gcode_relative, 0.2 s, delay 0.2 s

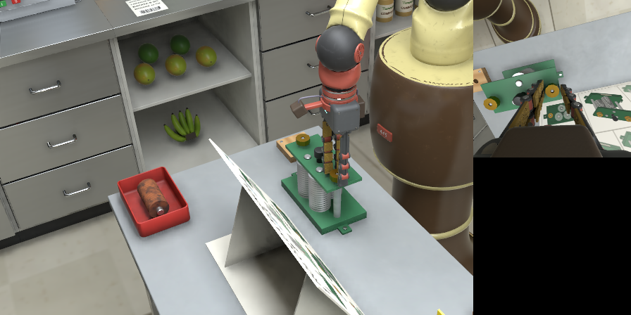R 528 260 143, 1 1 -100, 24 97 1, 38. Base. Camera 1118 1111 968, -32 -73 -60, -89 45 -9

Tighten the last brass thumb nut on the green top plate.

G91 G1 X-0.8 Y0.0 Z-0.1 A0.0 B0.0 C1.3 S20.3
